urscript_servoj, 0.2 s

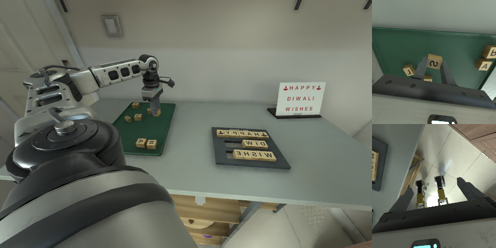R joints 103 36 -80 108 -74 104 -105, 387 -116 184, 0 0 -100, 0 -100 0, 110. L joints 82 100 -78 93 -89 94 -59, 303 573 76, 0 0 -100, -79 -61 0, 33. Torso joints 343. Base. Head 52 37. Camera 94 68 390, 49 63 -61, 79 -62 0
servoj([1.8042, 0.6215, -1.3902, 1.8778, -1.2865, 1.8096, -1.8307]) # right
rq_move(0) # right
servoj([1.4294, 1.7424, -1.3659, 1.6235, -1.5477, 1.6322, -1.0278]) # left
rq_move(179) # left
set_torso([0.343])
set_base([0.000, 0.000, 0.0000])
set_head([0.9066, 0.6507])

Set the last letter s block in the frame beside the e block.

servoj([1.4120, 1.7078, -1.3422, 1.7682, -1.5366, 1.6364, -1.2529]) # left
rq_move(209) # left
set_base([0.000, 0.000, -0.0004])
